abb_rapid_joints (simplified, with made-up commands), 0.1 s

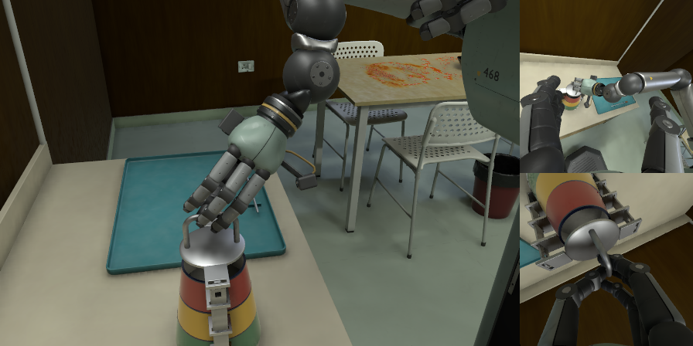R joints 103 18 -100 106 -62 -34 97, 634 42 229, 70 24 -67, 7 91 40, 2, tips 0 -7 145, 23 -3 144, 0 13 147, -23 -4 144. L joints 117 72 -50 143 -67 16 -103, 412 132 531, 66 -62 -42, -50 -78 37, 126, tips 0 76 145, 23 -74 147, 0 -74 147, -23 -74 147. Torso joints 770. Base. Camera 700 544 565, -24 -84 -48, -96 27 0
T_ROB_R: MoveAbsJ [103.5,18.2,-100.4,106.0,-61.6,-33.7,97.4], v10, fine, tool0;
T_ROB_R: g_MoveTo 2.3;
T_ROB_R: Set_thumb [0.0,-7.0,144.5];
T_ROB_R: Set_index [23.0,-2.9,144.4];
T_ROB_R: Set_middle [0.0,13.0,147.1];
T_ROB_R: Set_ring [-23.0,-3.7,143.8];
T_ROB_L: MoveAbsJ [117.3,72.0,-50.5,143.4,-66.9,15.9,-103.4], v10, fine, tool0;
T_ROB_L: g_MoveTo 126.1;
T_ROB_L: Set_thumb [0.0,75.8,144.9];
T_ROB_L: Set_index [23.0,-74.1,146.5];
T_ROB_L: Set_middle [0.0,-74.1,146.5];
T_ROB_L: Set_ring [-23.0,-74.1,146.5];
Set_torso [770.2];
Set_base [0.0,0.0,0.0];

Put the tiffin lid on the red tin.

T_ROB_R: MoveAbsJ [103.8,18.3,-101.3,106.3,-60.4,-33.8,97.6], v40, fine, tool0;
T_ROB_R: g_MoveTo 0.0;
T_ROB_R: Set_thumb [0.0,1.4,140.8];
T_ROB_R: Set_index [23.0,-4.0,143.8];
T_ROB_R: Set_middle [0.0,-0.7,141.4];
T_ROB_R: Set_ring [-23.0,-3.2,143.5];
